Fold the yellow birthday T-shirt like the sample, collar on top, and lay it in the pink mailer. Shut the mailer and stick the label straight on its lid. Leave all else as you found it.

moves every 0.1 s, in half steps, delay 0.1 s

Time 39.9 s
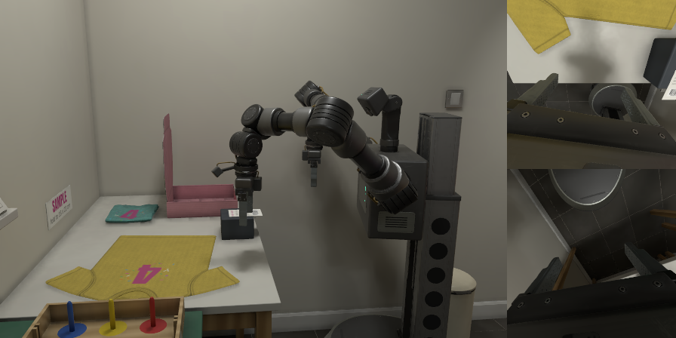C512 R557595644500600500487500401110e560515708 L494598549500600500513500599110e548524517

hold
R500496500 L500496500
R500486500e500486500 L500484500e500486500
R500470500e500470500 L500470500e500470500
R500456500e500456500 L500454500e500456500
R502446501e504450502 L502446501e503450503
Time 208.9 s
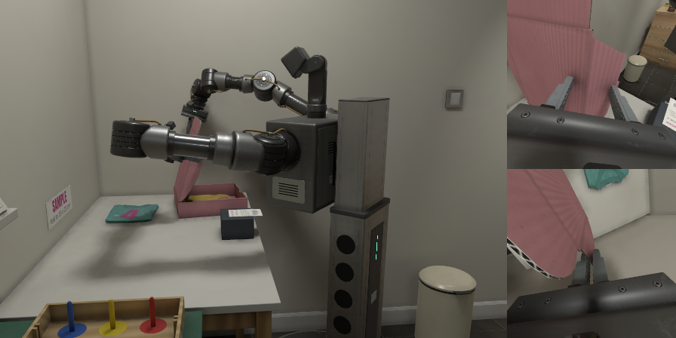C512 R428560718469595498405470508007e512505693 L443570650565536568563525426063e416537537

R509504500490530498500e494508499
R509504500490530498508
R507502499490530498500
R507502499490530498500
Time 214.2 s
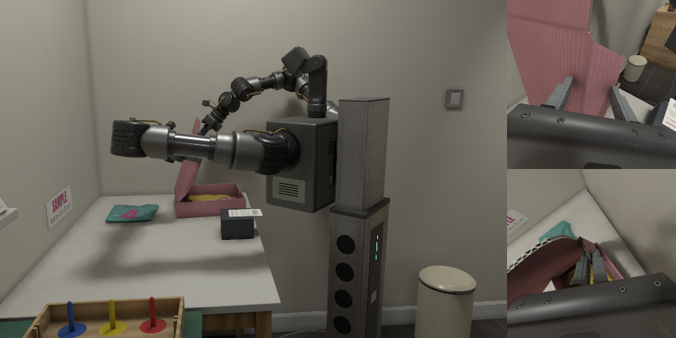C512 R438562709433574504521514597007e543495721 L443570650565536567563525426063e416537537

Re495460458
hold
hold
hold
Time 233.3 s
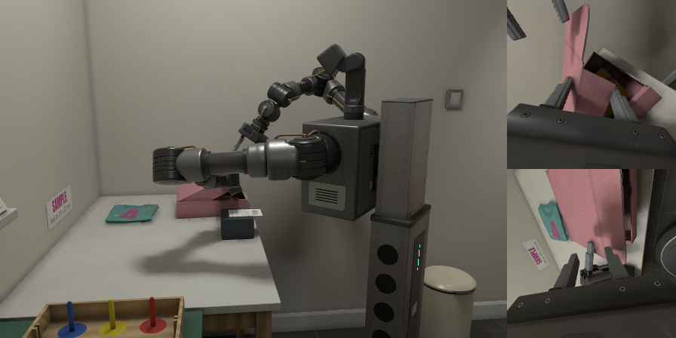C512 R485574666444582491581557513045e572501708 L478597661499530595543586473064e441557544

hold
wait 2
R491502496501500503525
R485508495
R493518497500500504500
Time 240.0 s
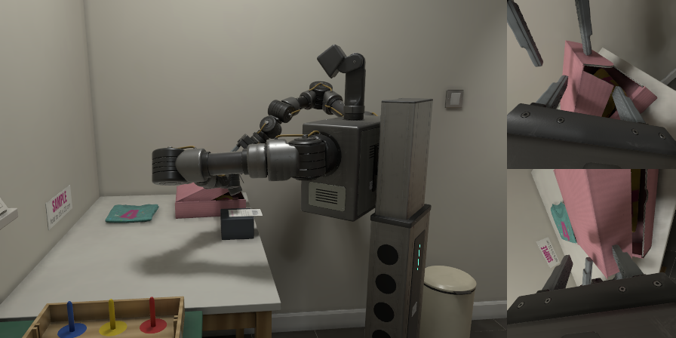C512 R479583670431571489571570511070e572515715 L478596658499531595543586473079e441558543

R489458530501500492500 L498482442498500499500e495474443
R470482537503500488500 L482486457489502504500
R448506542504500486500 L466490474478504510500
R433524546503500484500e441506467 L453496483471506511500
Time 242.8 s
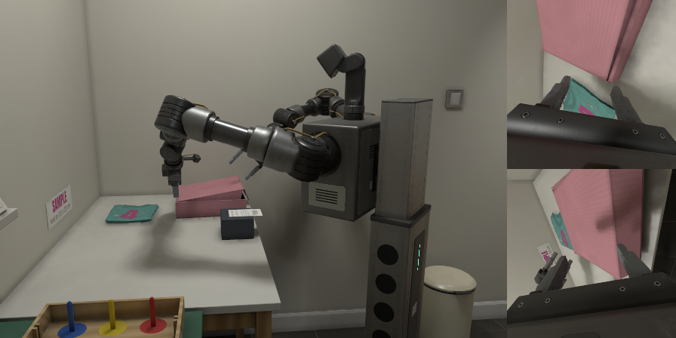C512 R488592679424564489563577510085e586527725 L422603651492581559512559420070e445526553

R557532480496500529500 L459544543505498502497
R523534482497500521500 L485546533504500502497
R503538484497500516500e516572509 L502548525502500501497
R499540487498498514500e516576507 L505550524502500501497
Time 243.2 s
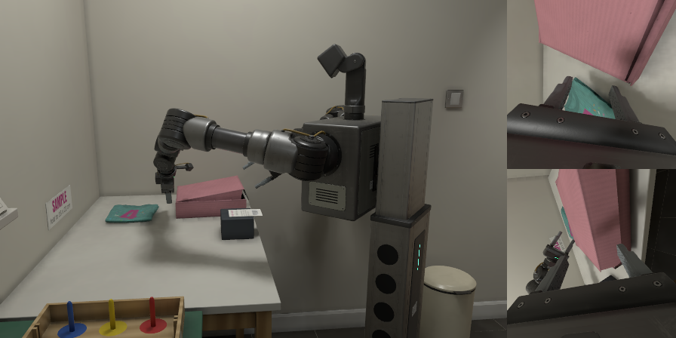C512 R495598676415551488550586508085e596541730 L416611657491579560512561422064e445533559

R500540489498498514500e518580504 L507550527502500501497
R502538490496500514500e516582498 L508546526500500500497
R501526494498500510500e513554499 L503530517500500500497
Re507524499 L500512504500498500497
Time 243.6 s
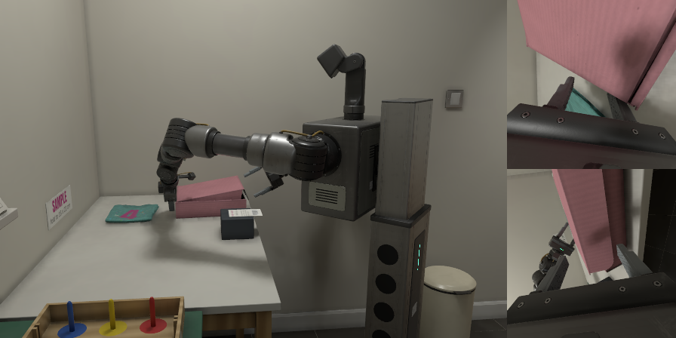C512 R495606674410542486542591506085e599558730 L418621663491579561512561422058e446541566

L500500500502498501497
L501498498500500500497
L500500500500500500497
R494502499 L500500500500500500497
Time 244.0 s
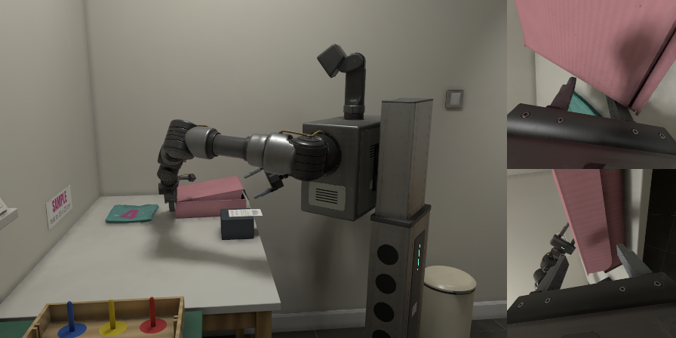C512 R495606673410542486541591507085e599559730 L418621663491579561512561422052e446541566

R477508496
R466514493
R460516491
R469504495
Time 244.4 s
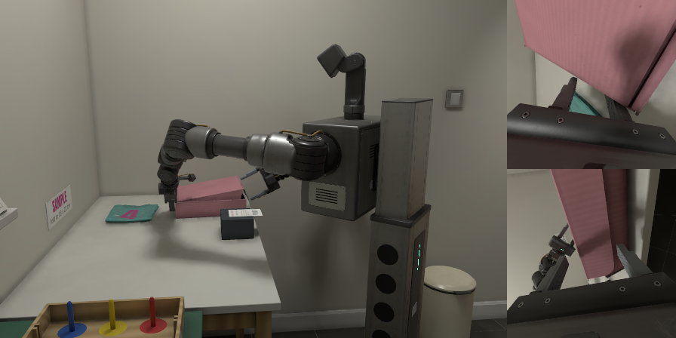C512 R489609672410542486541591507085e594561729 L418621663491579561512562422050e446541566

R484484497
R498466499e493466501
R503458499e498458504
R500464500e496462500
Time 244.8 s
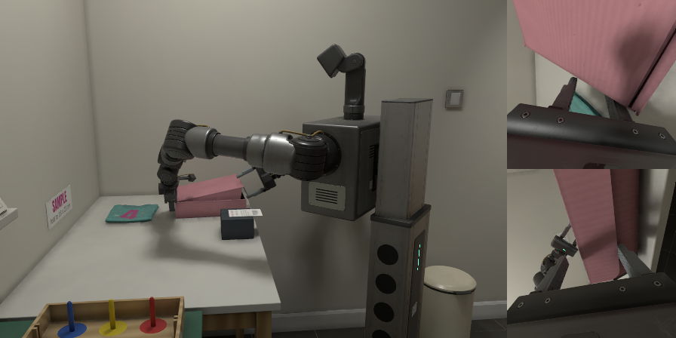C512 R488605672410542486541591507085e592558729 L418621663491579561512562422050e446541566

R496472500
R494480499
R495482498
R501488498
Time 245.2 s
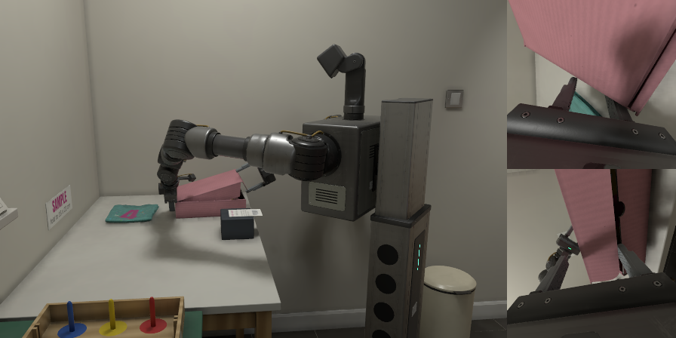C512 R487599672410542486541591507085e591551729 L418621663491579561512562422050e446541566

R509496500
R526496505
R543486506
R543480506
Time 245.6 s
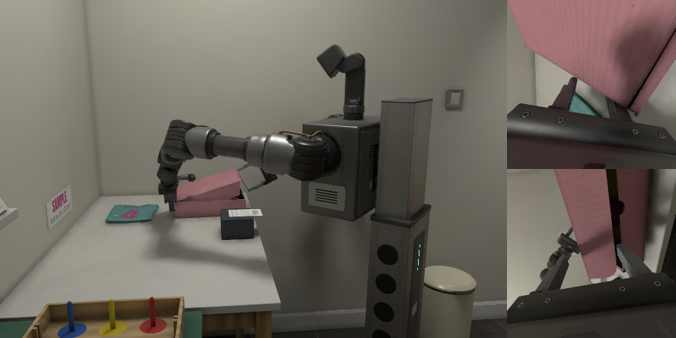C512 R491597673410542486541591507085e595550730 L418621663491579561512562422050e446541566

R525486503
hold
hold
hold
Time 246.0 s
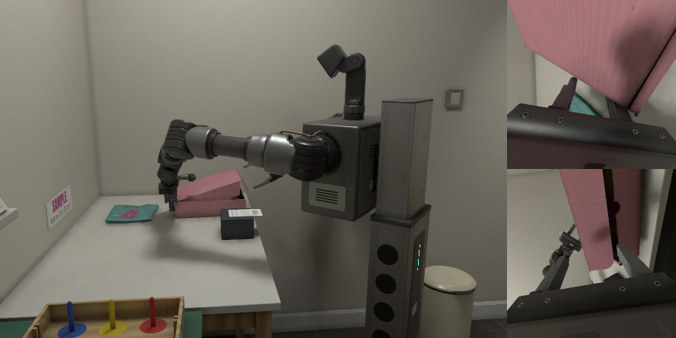C512 R494596673410542486541591507085e598549731 L418621663491579561512562422050e446541566

hold
R495496498500500489460
R486494496504500477500
R480490495505500469500
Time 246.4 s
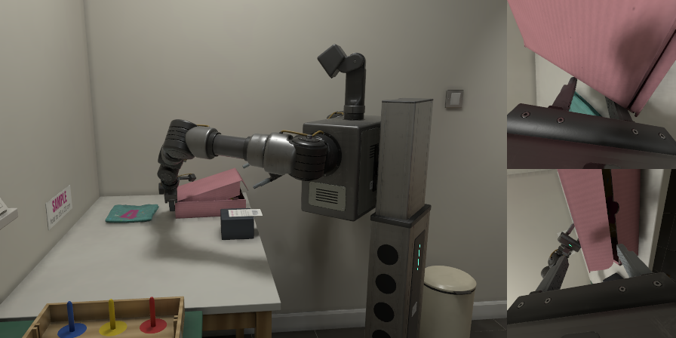C512 R494595673412546486545589507085e597547730 L418621663491579561512562422050e446541566

R480492495506500468500
R483490499506502468500
R485494500506502468500e439414459
R478506499505502469500e438434459
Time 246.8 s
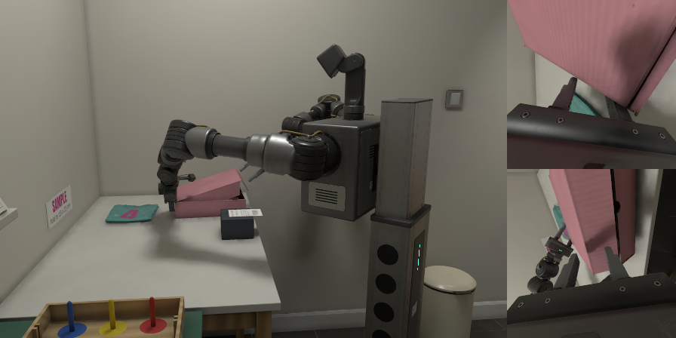C512 R490594672426566489565575510045e582525723 L418621663491579561512562422050e446541566

R471522496503500473500e435462460
R472528494504500476500
R477522496503500479500
R481514498504500482500
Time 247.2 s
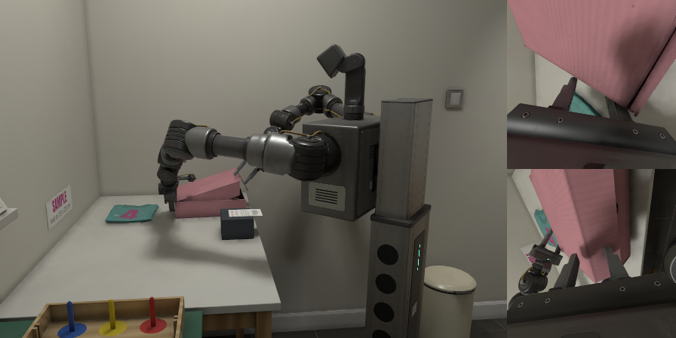C512 R485598672437577491576564512045e572519717 L418621663491579561512562422050e446542566

R482512496502500486500
R480510495503500488500
R480506495501500494500
hold
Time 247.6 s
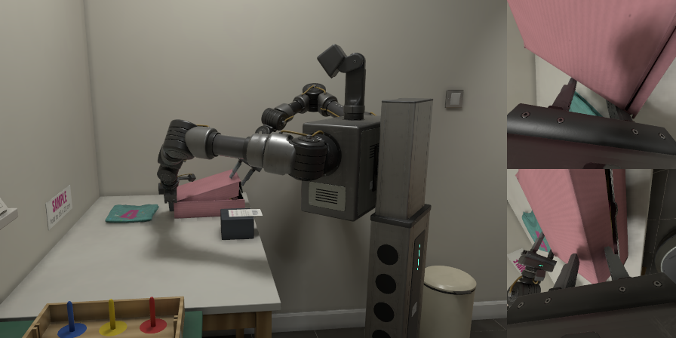C512 R481600671445583492582555513046e564517711 L417621662491579561512562422050e446541566

R494502499
hold
hold
hold
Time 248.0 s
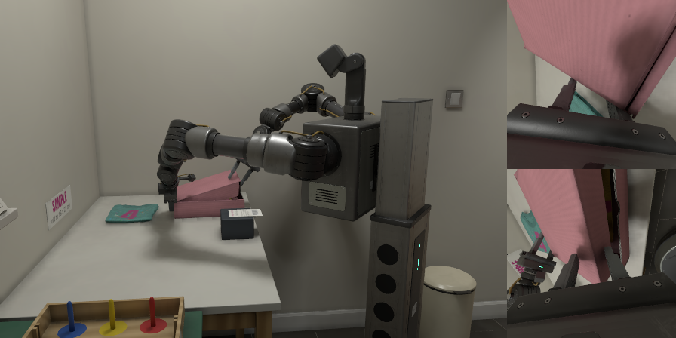C512 R480600671445583492582555513045e563517711 L417621662491579561512562422050e446541566

R498504499500500496500
R497508501501500492500
R497512501
R500518500
R503522499498500504500
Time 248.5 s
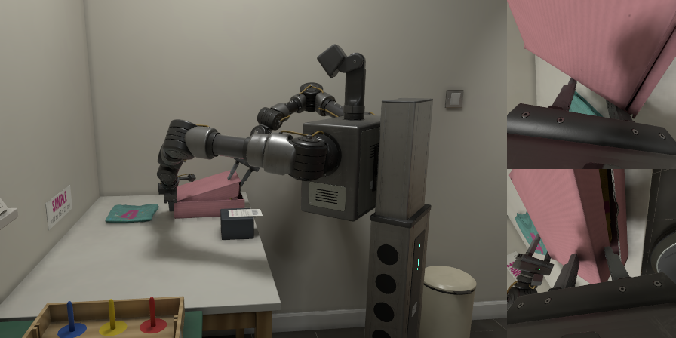C512 R480601671449586493585552513045e562517710 L417621662491579561512562422050e446541566

R502520501499500506497
R502518501499498508509
R502518501499498508500
R504518500499500508490
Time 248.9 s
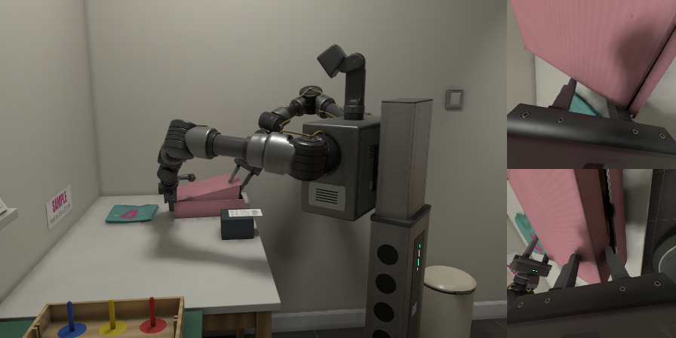C512 R481605671445583492582555513044e563522713 L418621662491579561512562422050e446541566

R504516500499500506500
hold
R502506501499500502507
hold
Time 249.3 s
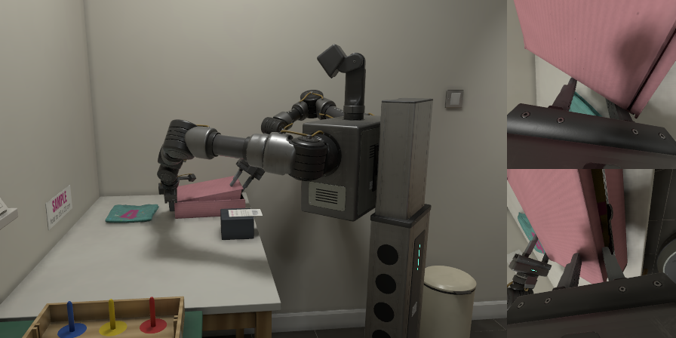C512 R481608671442581491580558512037e564524714 L418621663491579561512562422050e446541566

R500500500500500500500
hold
hold
hold
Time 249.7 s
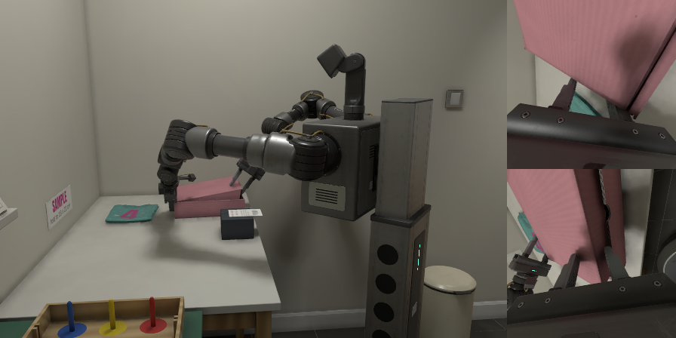C512 R481608671442581491580558512045e564524714 L418621663491579561512562422050e446541566

R506496520
R516494542499500502500e538498522
R519494564
R519498566
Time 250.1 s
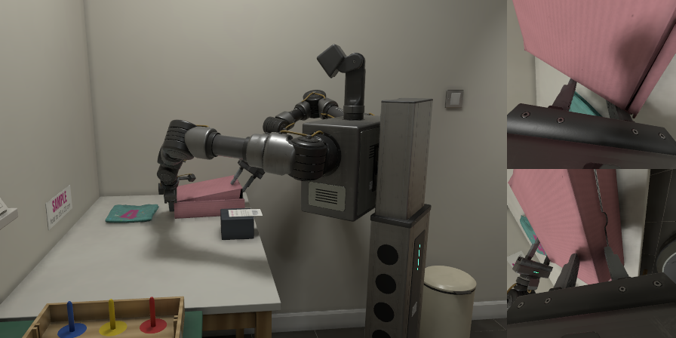C512 R484607678442581491580559512045e570524718 L418621663491579561512562422050e446541566

R512508551
R506518531
R502524514
R502526505
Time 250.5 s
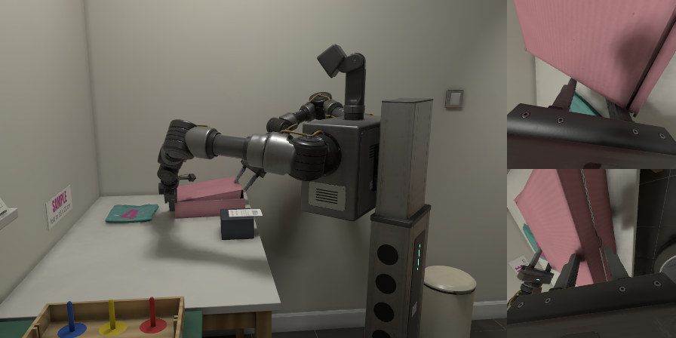C512 R485609686441581491580559512045e575526721 L418621663491579561512562422050e446541566

R504526502
R502524501
R502522501
R502520501
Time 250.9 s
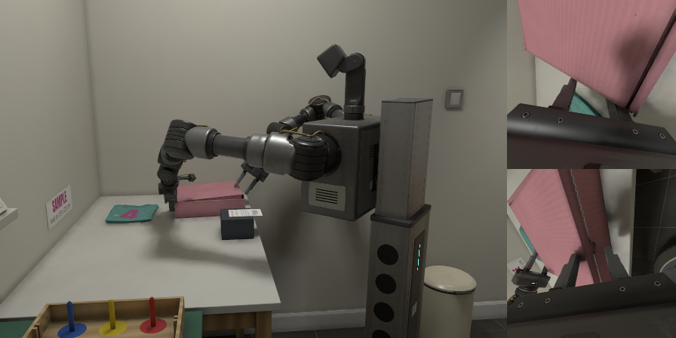C512 R485614686441580491580559512045e574531722 L418621663491579561512562422050e446541566

R502516501
R502512501
hold
hold
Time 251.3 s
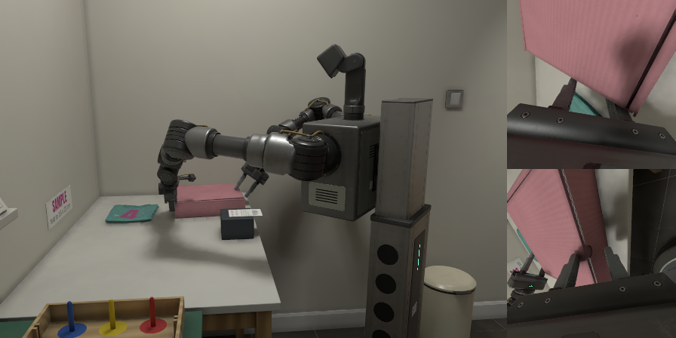C512 R486616686441580491580559512045e574532722 L418621663491579561512562422050e446541566

hold
R500504500
R500508500
hold
R500504500
hold
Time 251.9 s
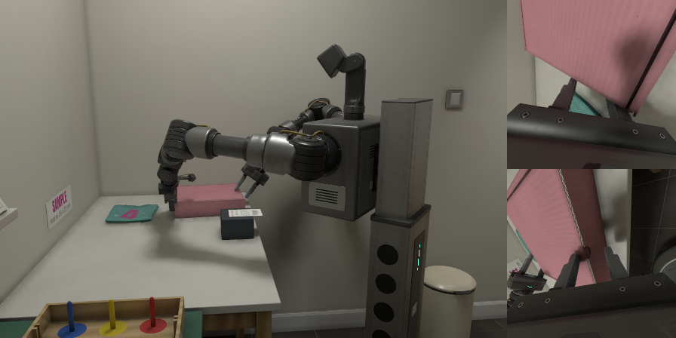C512 R486617686441580491580559512045e574533722 L418621663491579561512562422050e446541566

hold
R500504500
hold
R500504500
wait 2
R500504500
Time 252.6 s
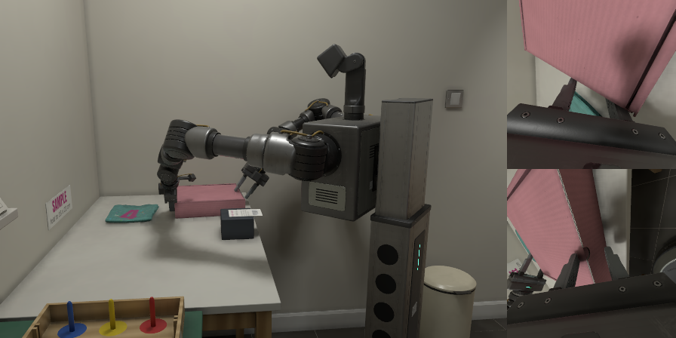C512 R486618686441580491580559512045e574534722 L418621663491579561512562422050e446541566

R500506500
Re498498499
hold
hold
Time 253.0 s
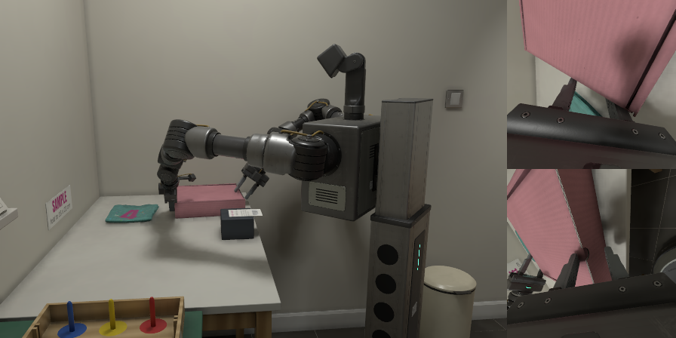C512 R486618686441580491579560512045e574534722 L418621663491579561512562422050e446541566

hold
R500504500
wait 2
R513486501500500500485 L498474490500500500497
R523468497 L497448481500500500497
R528454471500498511500 L496434479500500500497
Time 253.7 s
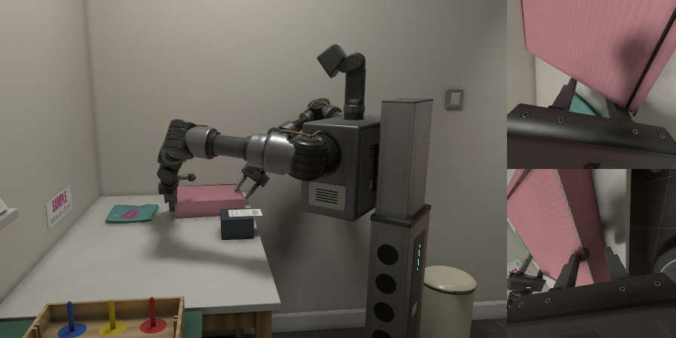C512 R486618686441580491579559512045e575533722 L418620662491579561512562422047e446540565

R527458440496496523500e532498512 L498442479
R526464424496496529500e529512513 L497450481500500500497e500460480
R524466423493496530500e523522513 L497454483
R525464421493494530500e520534514 L497454483500500500497
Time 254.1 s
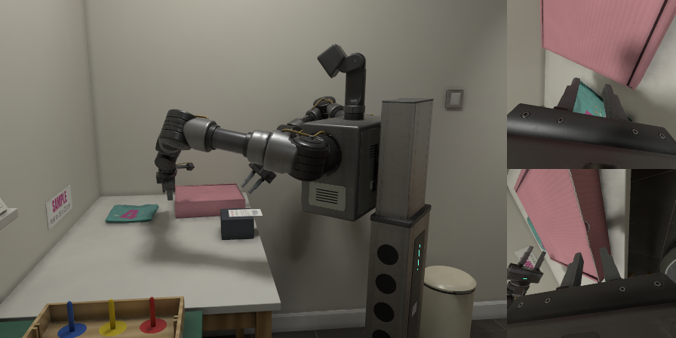C512 R492609675430571488570571513030e581533725 L417607658491579561512562422041e446530559

R527468420495494531500e517542512 L501456483
R529484417493494530500 L518468484498500499497
R530500415493492530500 L535484485496500498500
R531508413491492529500 L545492487496500500497
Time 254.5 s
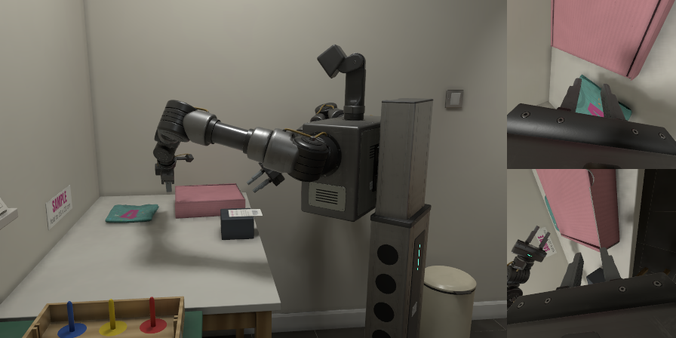C512 R497604661419557483555582512030e583541726 L418600654491579561512562422035e446526555

R532510416492492527500e533688491 L547496488496498500500
R528510427494494524500e541686477 L543496488496498500497
R524508438495494522500e548678462 L535496490
R518508445495494520500e560680444 L531496490498500499497
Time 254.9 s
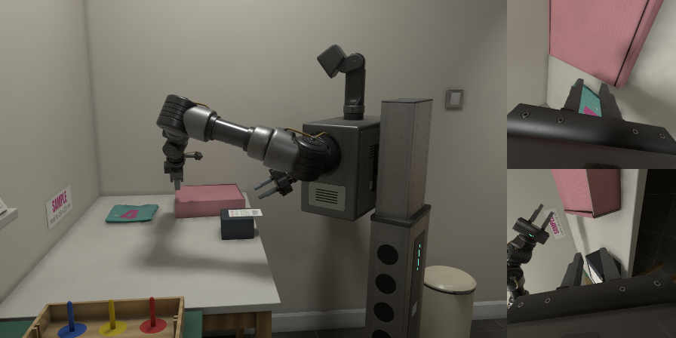C512 R503605645412541477540591510030e588572725 L427599652490580559513559421029e446522553

R513504447496494518500e573684421 L526496492
R511502461495496515500e589678400 L522496495498500499497
R511506472497498512500e586648398 L520498496
R512508479498500510500e570608409 L517498497498500499497
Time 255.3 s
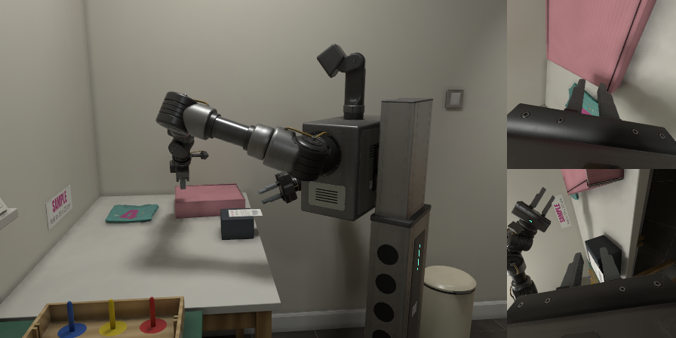C512 R506606634409530472529595508030e600606712 L432598650490581558513559420023e446520552

R510506474498498510500e551578420 L515498496
R510504469497498512500e546568422 L516500494498500499497
R512508444494496517500e556584385
R515514414491494525500 L507498499500500500497
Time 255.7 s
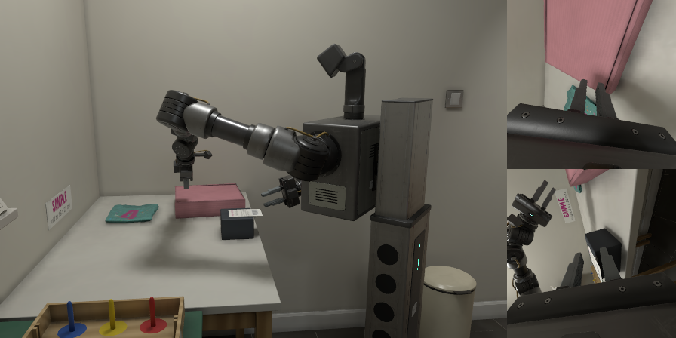C512 R509608629407523471522597507030e612624695 L435598650490582557514558419017e447519551

R515520395490494531500
R513520394490494531500 L501498498500500500497
R510514425493496521500
R506506468 L499502502500500500497
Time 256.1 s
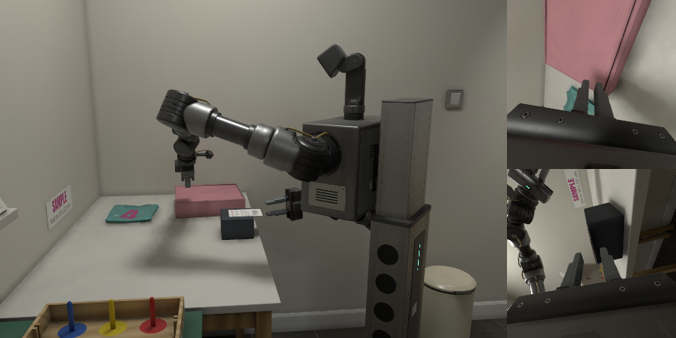C512 R511611611406504466504600502030e625639665 L436597649490582557514558419011e447519551

R502500495498500504500 L499502502
L499500502500500500497
hold
hold
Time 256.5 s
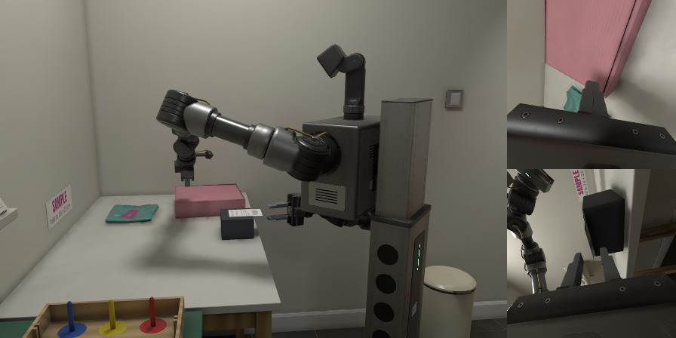C512 R512612607406499465499600500030e627640660 L436598650490582557514558419000e447519551

R488500497
R476500496501498498500
R468498494
R467498496
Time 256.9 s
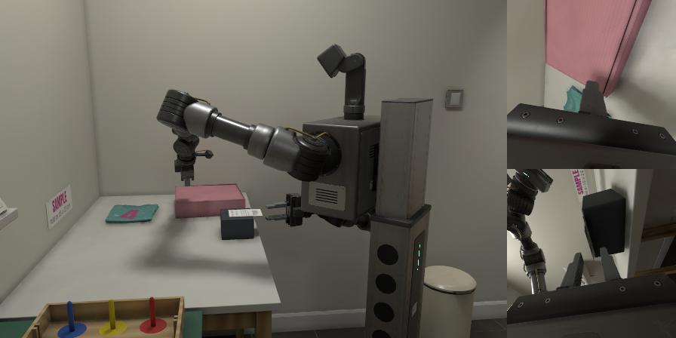C512 R509612606406500465500600500030e623641660 L436597650490582557514558419000e447519551

R468498494
R471498496
R481498498
hold
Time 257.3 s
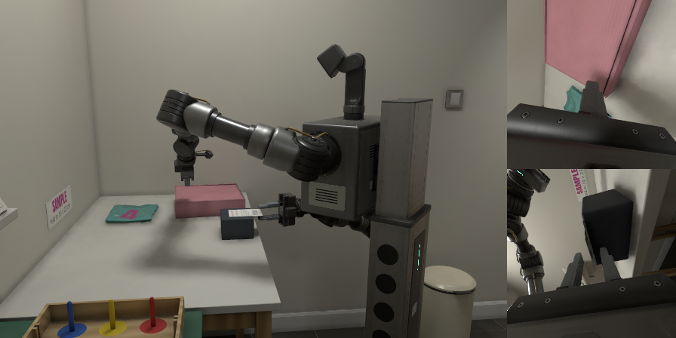C512 R503611605406500465500600500030e617642659 L436597650490582557514558419000e447519551

R500500500
hold
hold
R500500500500500500470
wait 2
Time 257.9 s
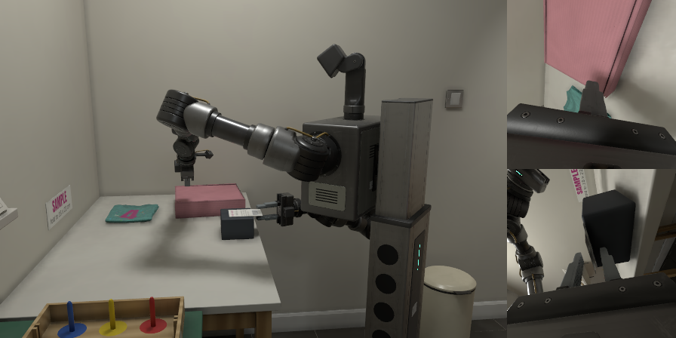C512 R502611605406500465500600500030e616642659 L436597650490582557514558419000e447519551

hold
hold
hold
hold
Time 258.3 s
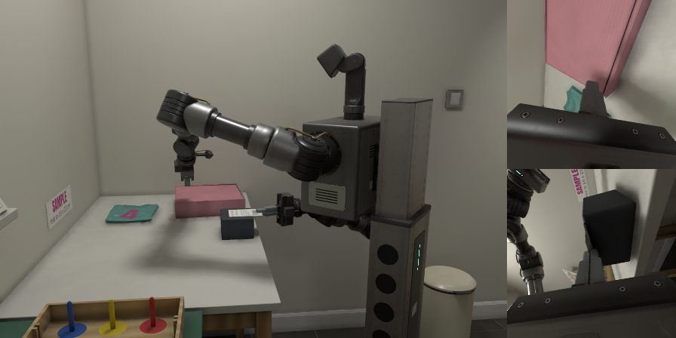C512 R502611605406500465500600500000e616642659 L436597650490582557514558419000e447519551

hold
R500496500501500492500
R500492500501500487500
R500486500502500486500
R498486499502500486500
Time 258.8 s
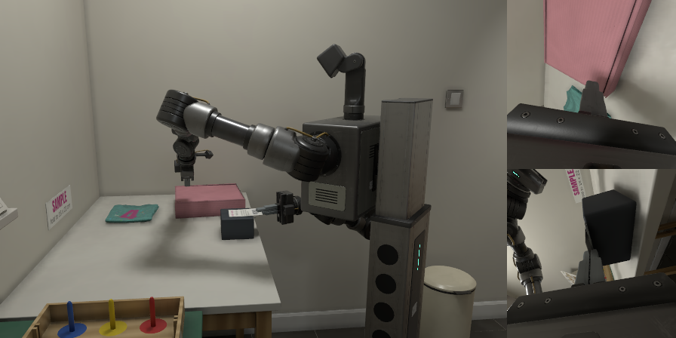C512 R502610605407505465505600501000e615642660 L436597649490582557514558419000e447519551

R498486499503500484500
R498488499501500483500
R498486499500500485500
R498486499501500487500
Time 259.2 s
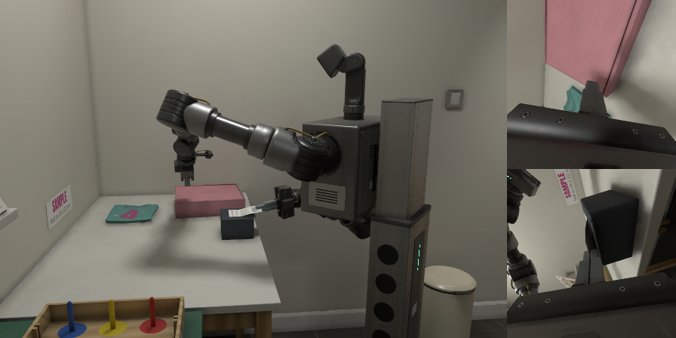C512 R502608605408515465516599501000e608641661 L436597650490582557514558419000e447519551

R500492500501500492500
hold
hold
R500492500
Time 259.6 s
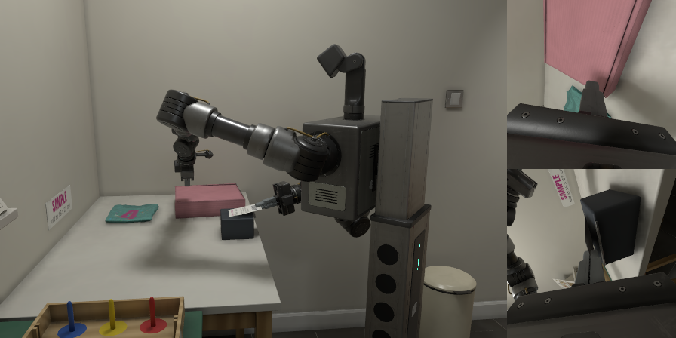C512 R502606605408520465521598502000e602640663 L436597650490582557514558419000e447519551

R500484500501500503500
R500478500500500504500
R502480501499500506500
R500476504499500508500
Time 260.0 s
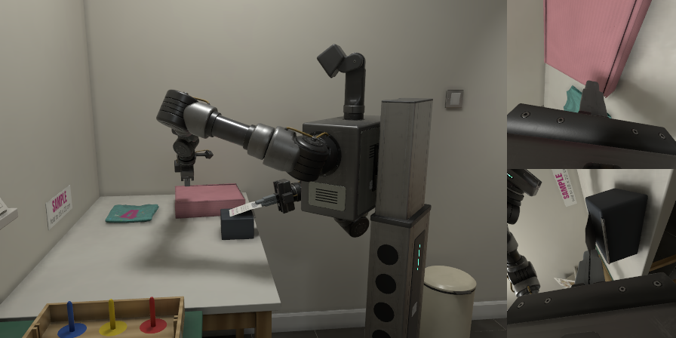C512 R502603605408518465518598502000e601640663 L436597650490582557514558419000e447519551

R500474511498500510500
R498472514500500511500
R498474514500500509500
R500482511499500506500
